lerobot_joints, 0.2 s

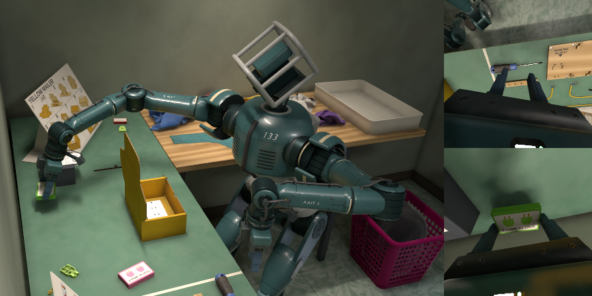R joints 99 51 -111 60 92 -65 33, 616 -466 68, 29 -13 -95, 38 92 -1, 87. L joints 118 59 -110 108 105 -91 3, 429 285 161, 0 0 -100, 68 73 0, 41. Torso joints 310. Base. Camera 1208 828 991, -66 -58 -48, -70 71 9
{"right_j1.pos": 99.0, "right_j2.pos": 50.7, "right_j3.pos": -111.3, "right_j4.pos": 60.1, "right_j5.pos": 91.6, "right_j6.pos": -65.1, "right_j7.pos": 33.0, "right_grip.pos": 79, "left_j1.pos": 118.4, "left_j2.pos": 59.3, "left_j3.pos": -109.9, "left_j4.pos": 107.6, "left_j5.pos": 104.8, "left_j6.pos": -90.7, "left_j7.pos": 3.0, "left_grip.pos": 37, "t1.pos": 310.1, "forward.pos": 0.0, "left.pos": 0.0, "turn_left.pos": 0.0}

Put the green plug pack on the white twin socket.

{"right_j1.pos": 107.8, "right_j2.pos": 57.9, "right_j3.pos": -115.4, "right_j4.pos": 74.6, "right_j5.pos": 89.0, "right_j6.pos": -70.0, "right_j7.pos": 40.0, "right_grip.pos": 77, "left_j1.pos": 118.5, "left_j2.pos": 59.3, "left_j3.pos": -109.9, "left_j4.pos": 107.5, "left_j5.pos": 104.9, "left_j6.pos": -90.8, "left_j7.pos": 3.0, "left_grip.pos": 37, "t1.pos": 309.2, "forward.pos": 0.0, "left.pos": 0.0, "turn_left.pos": 0.0}
